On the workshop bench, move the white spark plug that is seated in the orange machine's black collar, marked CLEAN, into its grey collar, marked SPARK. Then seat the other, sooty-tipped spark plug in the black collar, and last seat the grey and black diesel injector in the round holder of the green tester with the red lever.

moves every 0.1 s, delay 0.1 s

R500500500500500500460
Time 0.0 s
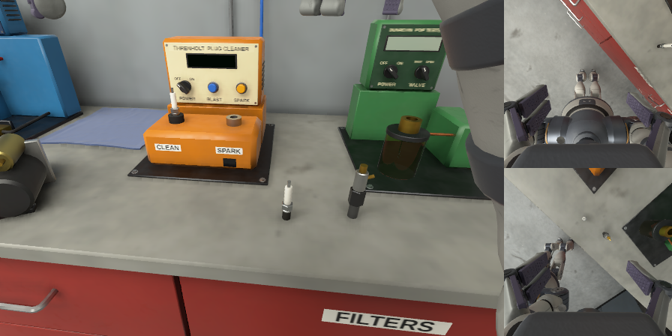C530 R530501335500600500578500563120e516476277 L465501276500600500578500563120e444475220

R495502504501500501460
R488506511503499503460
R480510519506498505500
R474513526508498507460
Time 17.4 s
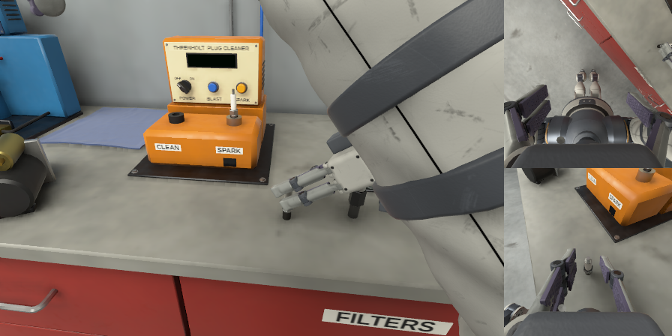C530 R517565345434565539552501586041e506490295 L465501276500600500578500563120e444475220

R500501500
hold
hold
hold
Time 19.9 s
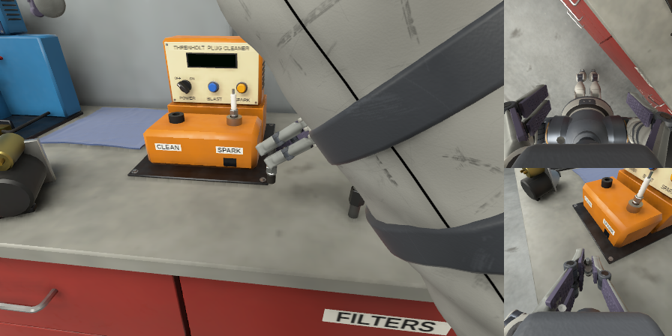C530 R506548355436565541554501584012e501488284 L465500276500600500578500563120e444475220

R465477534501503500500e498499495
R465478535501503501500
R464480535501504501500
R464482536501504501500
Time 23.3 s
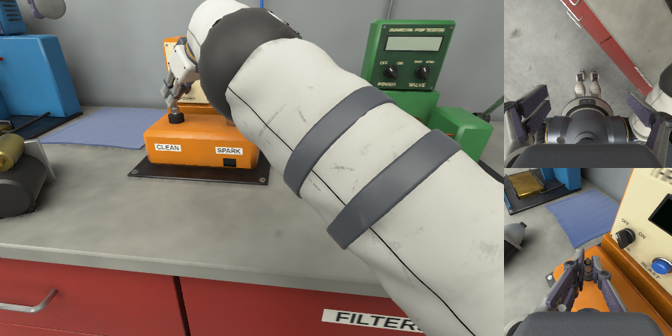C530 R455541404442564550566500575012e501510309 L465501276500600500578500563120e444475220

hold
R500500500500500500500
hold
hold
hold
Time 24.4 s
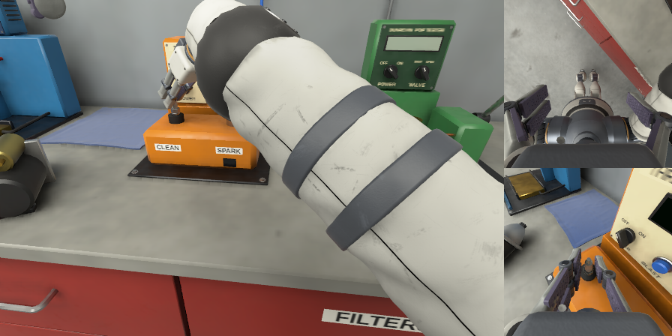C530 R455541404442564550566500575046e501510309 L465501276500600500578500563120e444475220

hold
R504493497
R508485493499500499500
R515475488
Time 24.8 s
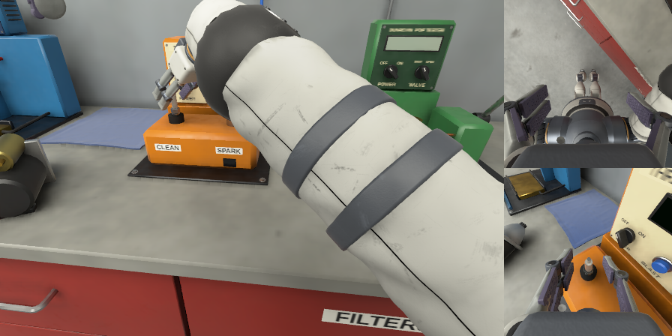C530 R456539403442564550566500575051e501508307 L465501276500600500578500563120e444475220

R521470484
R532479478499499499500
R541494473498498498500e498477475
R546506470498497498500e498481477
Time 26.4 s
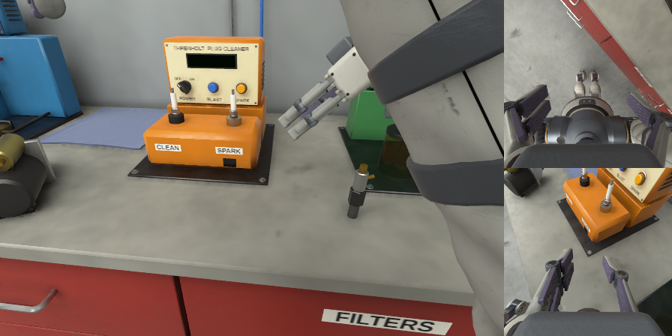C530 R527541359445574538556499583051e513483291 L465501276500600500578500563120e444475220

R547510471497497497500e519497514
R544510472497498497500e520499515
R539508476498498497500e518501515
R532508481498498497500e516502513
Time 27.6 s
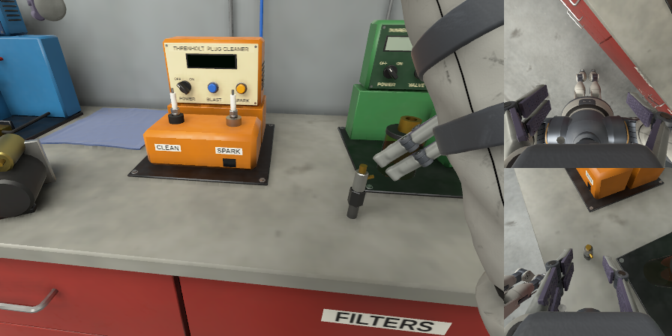C530 R555546342447579531552500586051e526482299 L465501276500600500578500563120e444475220

R497508502
R492518505
R488527508e493511511
R487532509e492513513
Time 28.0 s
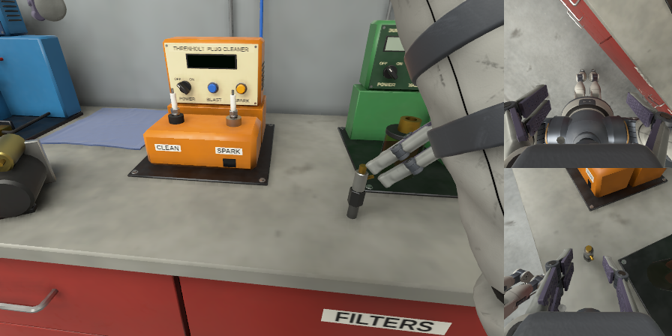C530 R552553344447579531552500586051e524484302 L465501276500600500578500563120e444475220

R487531508e493513512
R489526506e494511510
R492520504
R494513504
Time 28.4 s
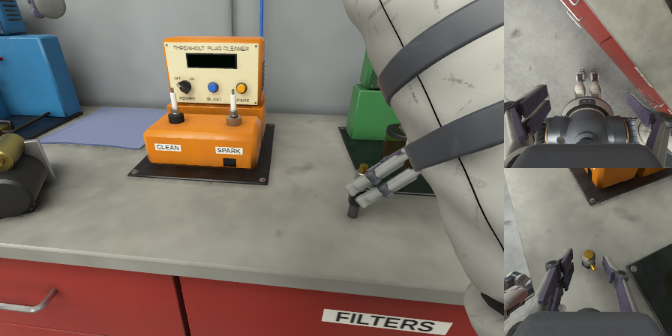C530 R548564346447579531551501586051e522488306 L465501276500600500578500563120e444475220

R497507502
hold
hold
R500500500
R500500500500500500460
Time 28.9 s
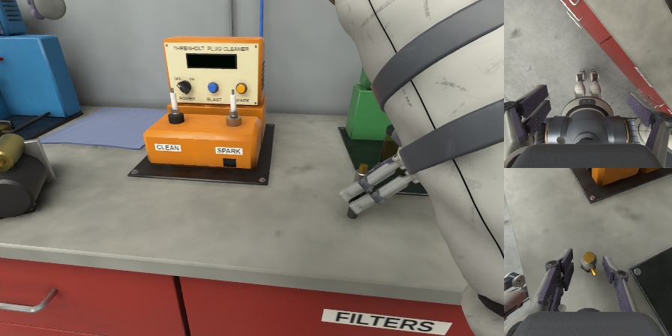C530 R547566347447579531552500586051e522489307 L465501276500600500578500563120e444475220

R500500500500500500460
R500500500500500500460
hold
R500500500500500500462
hold
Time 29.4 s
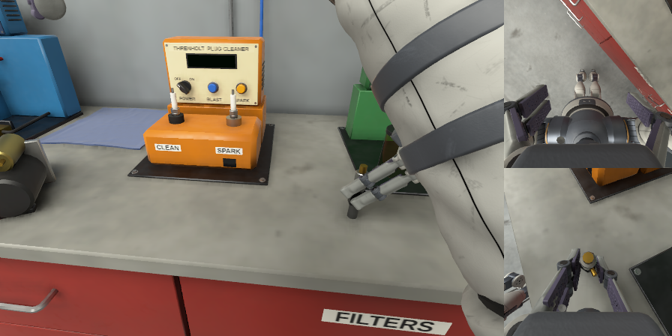C530 R547566347447579531552500586023e522489307 L465501276500600500578500563120e444475220

hold
R500493500
R500483500
R500476500
R500476500e497493490
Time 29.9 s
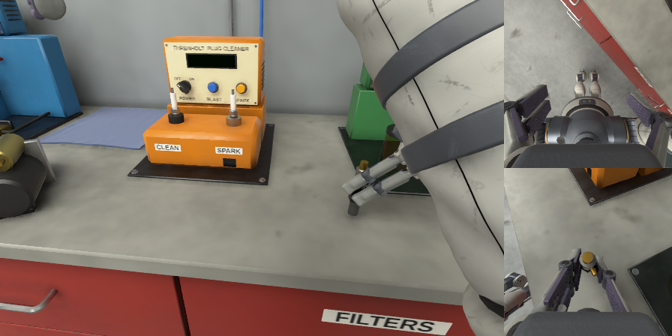C530 R547561347448579531552500586023e521487303 L465501276500600500578500563120e444475220

R500483501e497497494
R499493500
R500499500
hold
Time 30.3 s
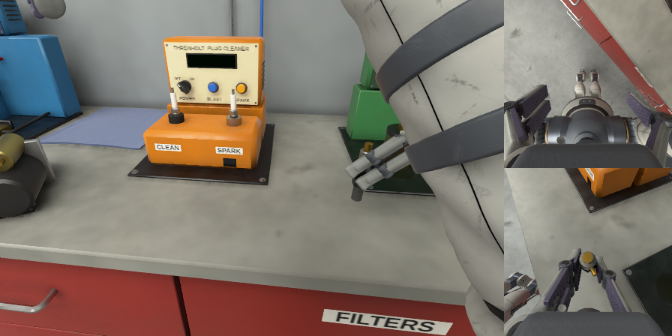C530 R547556347448579531552500586023e520486302 L465501276500600500578500563120e444475220

R501499500
R506493506500502500500
R513484513500504500500
R520476520500506500500
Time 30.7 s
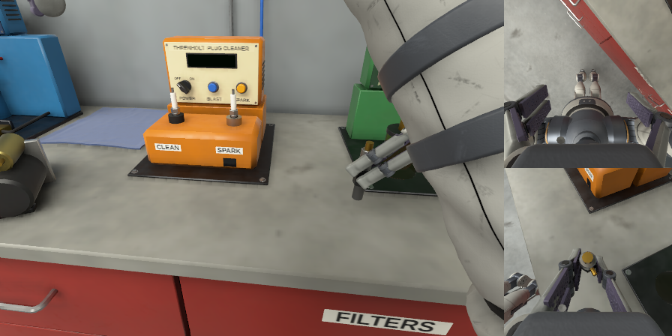C530 R549554348448579532553501585023e522485302 L465501276500600500578500563120e444475220

R524470525501507500500e516497505
R528467529501509500500e519499508
R530467532501510500500e522499508
R532469534501510500500e527501510
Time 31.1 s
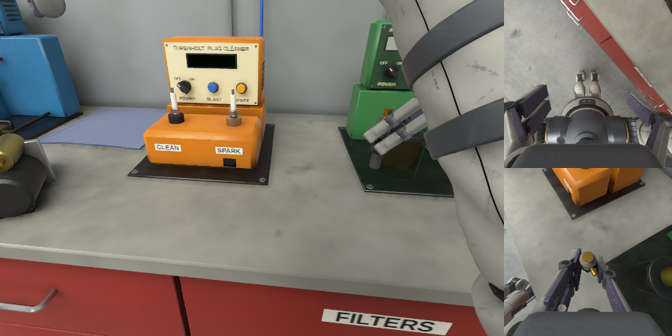C530 R559542359452579537561501579023e530485305 L465501276500600500578500563120e444475220

R534471536501510500500e531503512
R536476536501510500500e534506513
R537480537502510500500e537509513
R533486534502509500500
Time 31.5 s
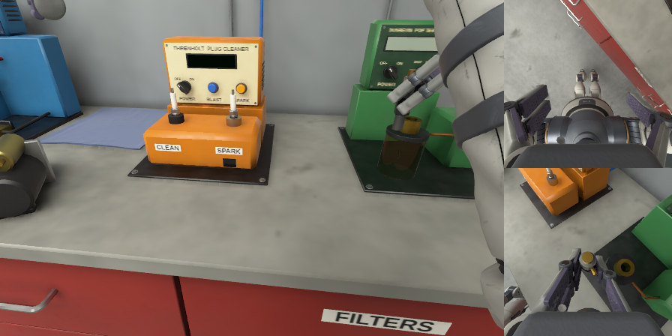C530 R573531374457580542571502570023e545488311 L465501276500600500578500563120e444475220

R528489529502508500500
R520497521
R512506512502503500500
R505509505502502500500
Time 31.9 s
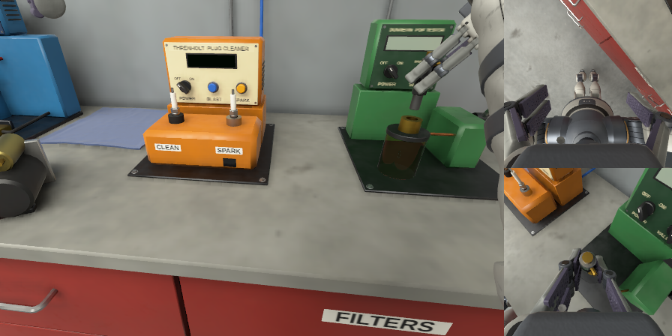C530 R583528385461580546577501564023e555491314 L465501276500600500578500563120e444475220

R501506501
R499503500
hold
R500500500
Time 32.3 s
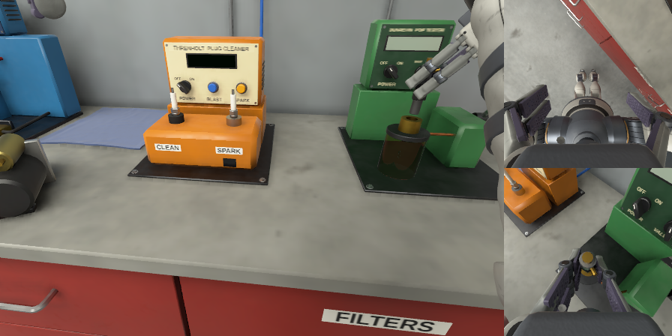C530 R584530386462579548578500563023e554492315 L465501276500600500578500563120e444475220

hold
hold
R500502500
R500504500
R500505500
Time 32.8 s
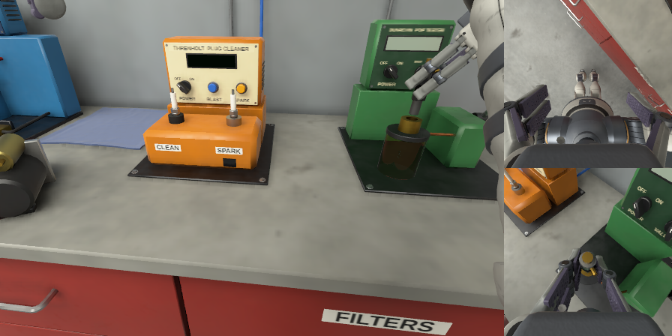C530 R584531386462579548578500563023e554492315 L465501276500600500578500563120e444475220

R500505500
R500505500
R500505500
R500505500
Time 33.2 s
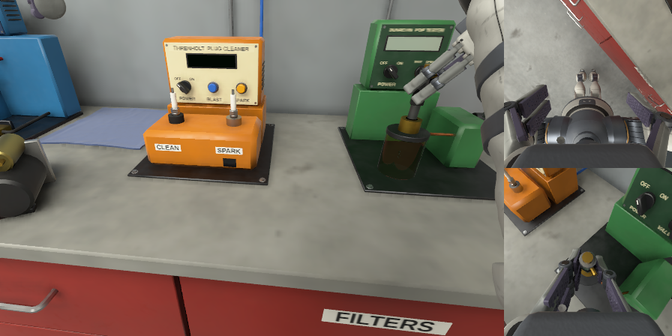C530 R584533386461579548578500563023e554492315 L465501276500600500578500563120e444475220

R500505500e497503503
R500505499
R500505499
R500505500
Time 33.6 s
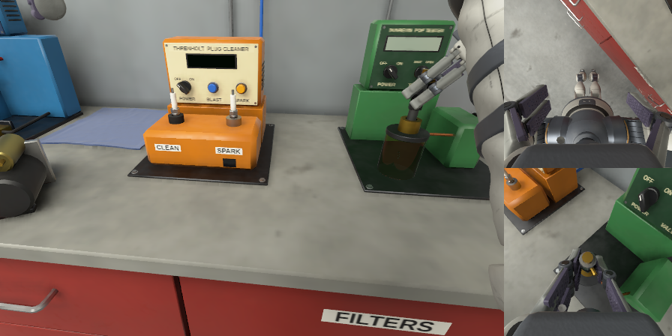C530 R583536386462579548578500563023e553493316 L465501276500600500578500563120e444475220

R500504500
R500505500
R500505500
R500505500
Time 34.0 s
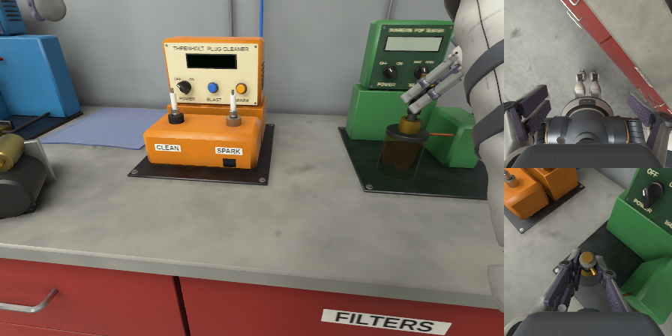C530 R583538386461579548578500563023e553494317 L465501276500600500578500563120e444475220

R500505499
R500503499
R500501500
hold
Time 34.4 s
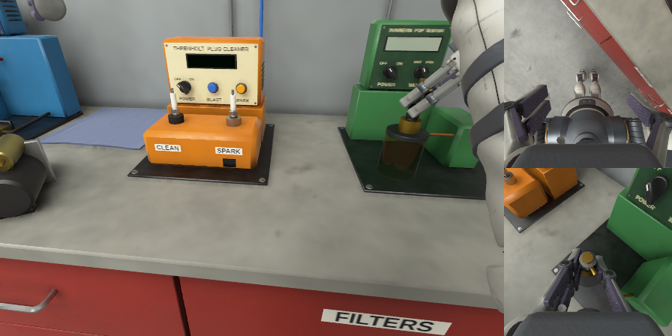C530 R583539386462579548578500563023e552494317 L465501276500600500578500563120e444475220

hold
R500500500
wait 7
R500500500500500500528
hold
hold
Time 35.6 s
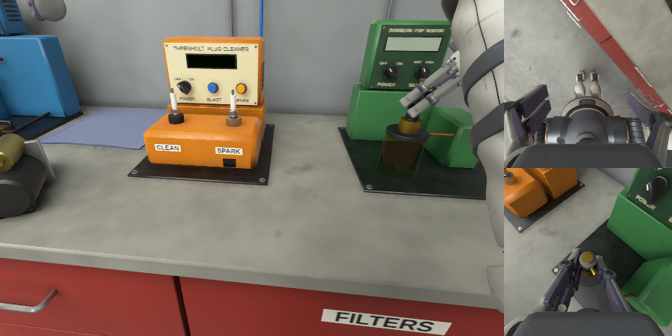C530 R583539386462579548578500563023e552494317 L465501276500600500578500563120e444475220

hold
hold
hold
R501498499
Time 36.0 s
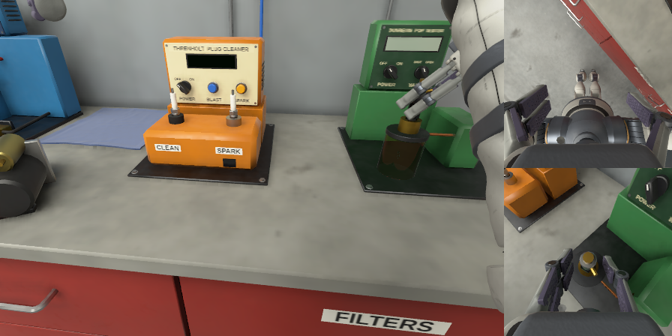C530 R583539386462579548578500563051e552494317 L465501276500600500578500563120e444475220

R503490496
R506481493
R508471489
R510466484
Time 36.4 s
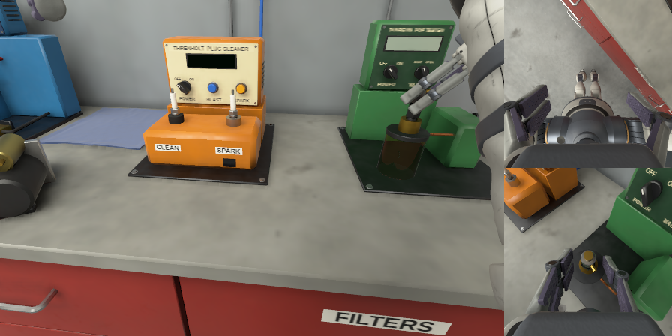C530 R585534384462579548578500563051e555491314 L465501276500600500578500563120e444475220

R510464475e505486486
R509468468
R507475467
R506481469
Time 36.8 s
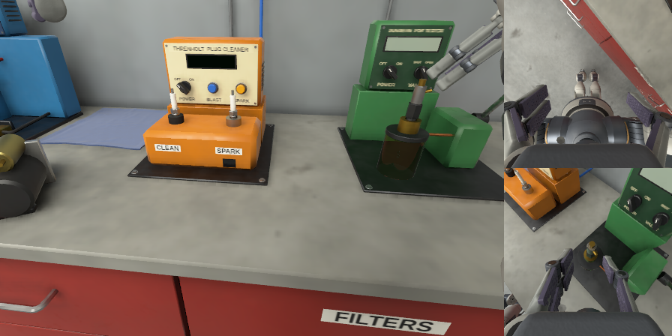C530 R589520373462579548578500563051e556485308 L465501276500600500578500563120e444475220

R504486475
R503490482
R501495491
R500498497
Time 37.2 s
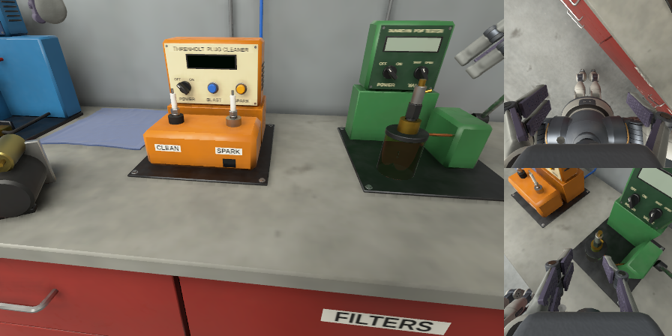C530 R591515364462579548578500563051e555481303 L465501276500600500578500563120e444475220

hold
hold
hold
hold
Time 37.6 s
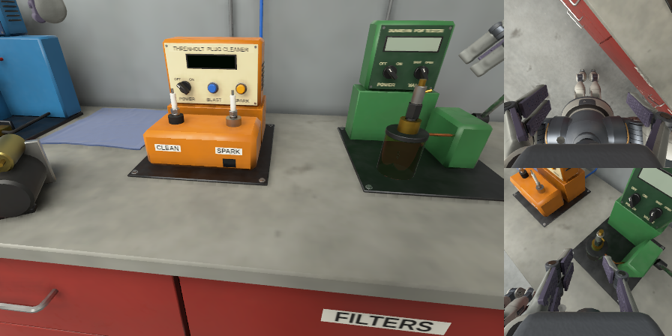C530 R591514363462579548578500563051e555481303 L465501276500600500578500563120e444475220

hold
hold
hold
hold
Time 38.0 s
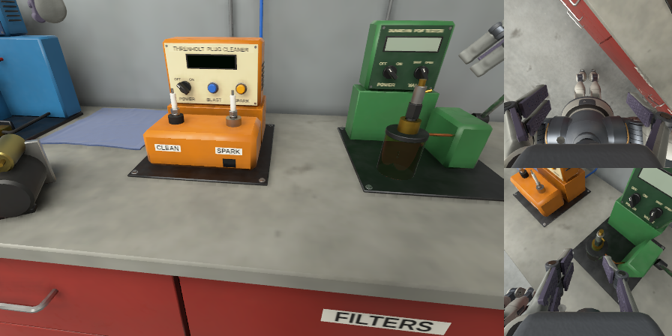C530 R591514363462579548578500563051e555481303 L465501276500600500578500563120e444475220

done
